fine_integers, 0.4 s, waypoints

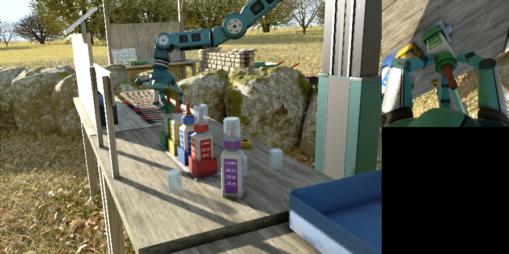R 550 -242 965, -24 -15 -96, -81 -51 28, 53, tips 0 -36 152, 31 18 151, -29 17 152. Base. Camera 967 1092 1250, -34 -90 -26, -93 37 -5
55044,-24184,96507,25222,-13955,-1968,5320,0,-3560,15167,3053,1763,15141,-2931,1693,15205,0,0,0

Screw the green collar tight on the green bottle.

54996,-24218,96543,28516,-997,-81,5729,0,-3663,15267,3168,1813,15191,-3202,1891,15307,4,0,-2
